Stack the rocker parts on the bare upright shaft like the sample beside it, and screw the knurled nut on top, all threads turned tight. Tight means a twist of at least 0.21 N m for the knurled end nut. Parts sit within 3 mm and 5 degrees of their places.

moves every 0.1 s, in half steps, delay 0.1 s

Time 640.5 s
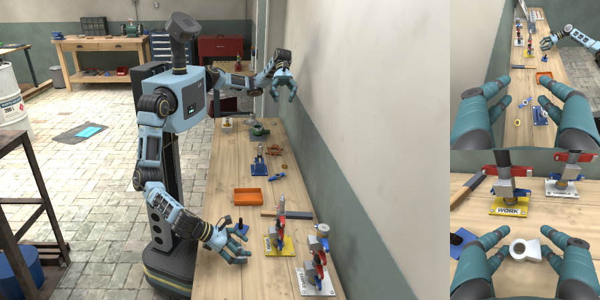C528 R512692438581558508510500400043t519471631i519530631m481533631r481467631e424661497 L561606570495562421400500507043t519529631i519470631m481470631r481530631e538622665

Rt500504499i500491498m500489498r500511498
Rt500509497i500485496m500483496r500517496
R499500502t500508498m500484497
Ri500493498
Rt500501500
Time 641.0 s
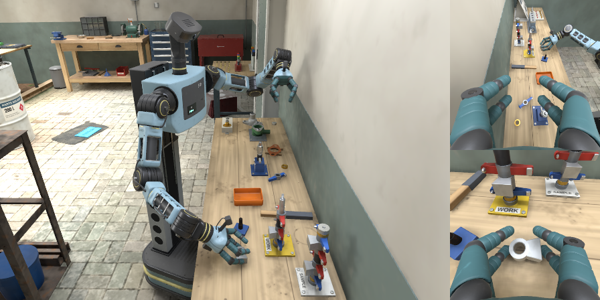C528 R512693438581559508510500400025t519477629i519518628m481532631r481468631e424661497 L561606570495562421400500507043t519529631i519470631m481470631r481530631e538622665

hold
R500484500500504500500
R502456501500510500500
R506424502500524500500
R513400503500540500500
R517392504501554498500
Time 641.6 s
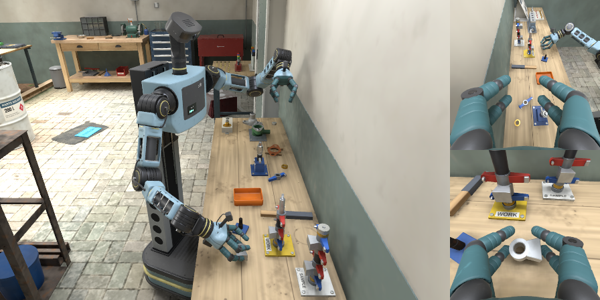C528 R513685437581559501501500400024t519477629i519517628m481532631r481468631e422661499 L561606570495562422400500507043t519529631i519470631m481470631r481530631e538622665

R522394505500562497500
R526398507500564497500
R527402505500564497500
R529404506500564497500
R529408509501566498500
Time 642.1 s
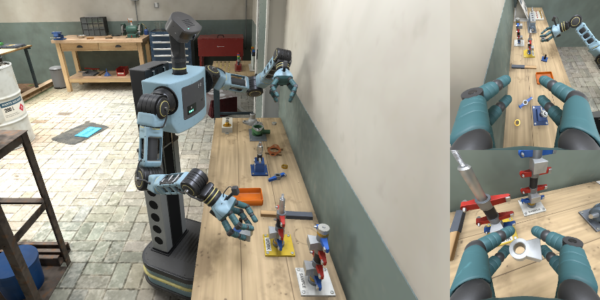C528 R518665437573559467459500409024t519477629i519517628m481532631r481468631e428664504 L561606570495562421400500507043t519529631i519470631m481470631r481530631e538622665

R532410512501566498500
R534412513501566498500
R538416517500566500500
R541418520500566500500
R546426526500566500500
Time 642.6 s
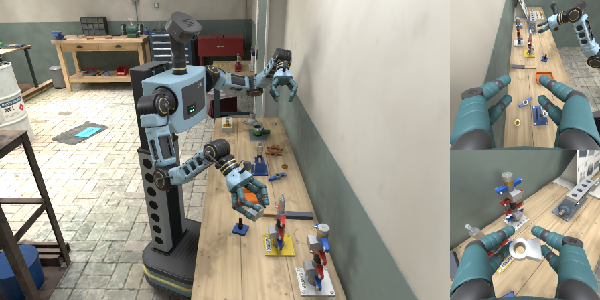C528 R524648439553560440425501434024t519477629i519517628m481532631r481468631e445663505 L561606570495562421400500507043t519529631i519470631m481470631r481530631e538622665

R550434530500566500500
R554446536499566502500
R558458542497564500500
R557472544497560500500
R553486543497552500500
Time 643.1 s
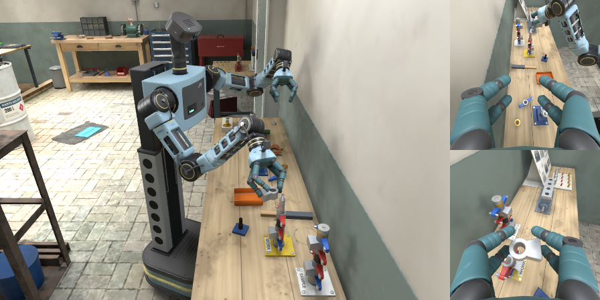C528 R536635446516560422402500481024t519477629i519517628m481532631r481468631e473650509 L561606570495562421400500507043t519529631i519470631m481470631r481530631e538622665

R539496534497538500500
R521498521497522500500
R508500509
hold
hold
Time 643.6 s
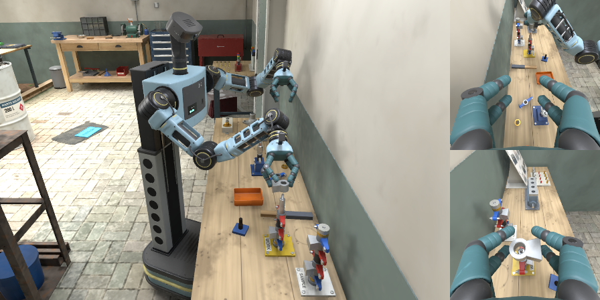C528 R542634451498558419400500503024t519477629i519517628m481532631r481468631e481644512 L561606570495562421400500507043t519529631i519470631m481470631r481530631e538622665

hold
hold
R495518493501498498500
R494538489501496498500
R494548489
R495548493500498500500
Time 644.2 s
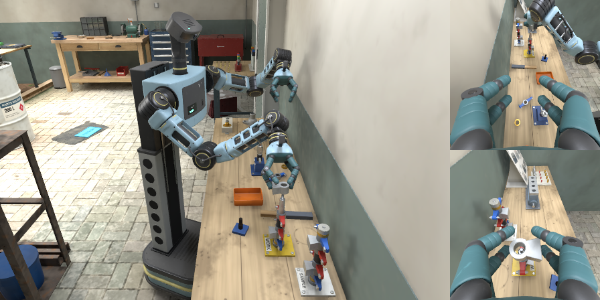C528 R542638450499559419400500501024t519477629i519517628m481532631r481468631e479646512 L561606570495562421400500507043t519529631i519470631m481470631r481530631e538622665

R497556497
R497566500
R497570500
R497562500r500515497
R497544500t500496501i500506502m500490499r500510499
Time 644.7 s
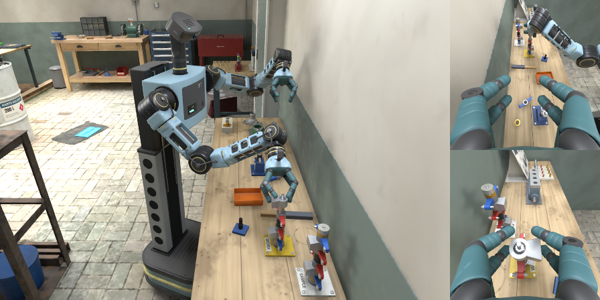C528 R542651449499559419400500501024t519477629i519517628m481532631r481468631e475651514 L561606570495562421400500507043t519529631i519470631m481470631r481530631e538622665

Rt500488502i500516503m500501500r500499500
Rt500483502i500522503m500507500r500492500
Ri500519502m500508500r500491500
R497496500m500509500r500492500
R499494502m500504500r500496500
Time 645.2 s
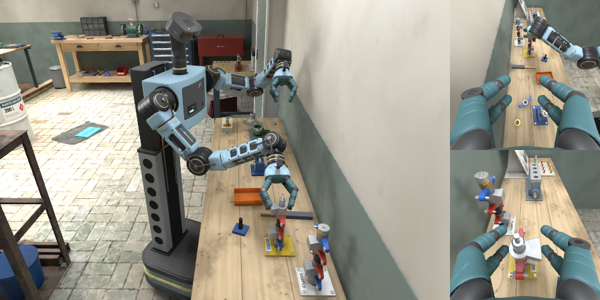C528 R541655449499559419400500501059t519461631i519537631m481538631r481462631e474652514 L561606570495562421400500507043t519529631i519470631m481470631r481530631e538622665

R498482511
R498470524
R498466546
R497470561
R498478564
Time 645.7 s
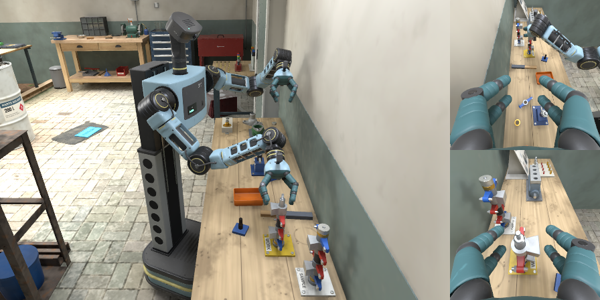C528 R542651454500559419400500500064t519460631i519540631m481541631r481459631e475652517 L561606570495562421400500507043t519529631i519470631m481470631r481530631e538622665

R499486557
R498492536
hold
hold
hold
